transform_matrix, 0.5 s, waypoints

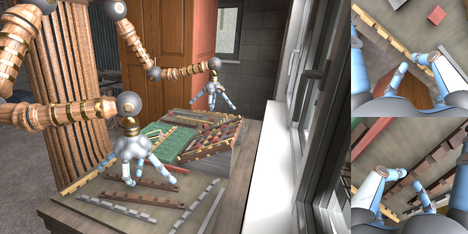R 499 -357 39, 0 -1 -100, 7 -100 1, 28, tips 0 -24 179, 143 0 160, 0 24 179, -146 0 157. L 639 413 65, 0 0 -100, -6 -100 0, 16, tips 0 18 179, 144 0 160, 0 -18 178, -146 0 157. Base. Camera 845 -893 531, -31 87 -38, 94 33 -1
right matrix: 0.997 0.073 0.000 0.499 0.073 -0.997 -0.006 -0.357 -0.001 0.006 -1.000 0.039; gripper: 0.028; thumb: 0.000 -0.024 0.179; index: 0.143 0.000 0.160; middle: 0.000 0.024 0.179; ring: -0.146 0.000 0.157
left matrix: 0.998 -0.058 0.002 0.639 -0.058 -0.998 -0.001 0.413 0.002 0.000 -1.000 0.065; gripper: 0.016; thumb: 0.000 0.018 0.179; index: 0.144 0.000 0.160; middle: 0.000 -0.018 0.178; ring: -0.146 0.000 0.157
base: 0.000 0.000 0.000

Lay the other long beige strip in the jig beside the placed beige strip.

right gripper: 0.005; thumb: 0.000 -0.014 0.177; index: 0.145 0.000 0.159; middle: 0.000 0.014 0.176; ring: -0.145 0.000 0.158
left matrix: 0.998 -0.058 0.002 0.639 -0.058 -0.998 -0.001 0.413 0.002 0.001 -1.000 0.065; index: 0.147 0.000 0.157; middle: 0.000 -0.018 0.179; ring: -0.147 0.000 0.157
